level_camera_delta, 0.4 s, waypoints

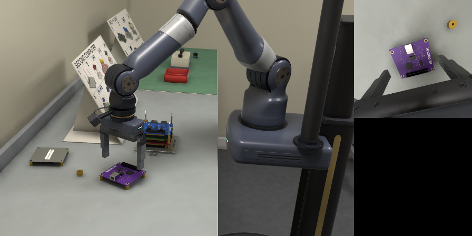R -125 542 1010, 0 100 0, -86 0 52, 108. Base. Camera 605, 2 38 92, 100 -4 0

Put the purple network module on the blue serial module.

R501542502 B500500500
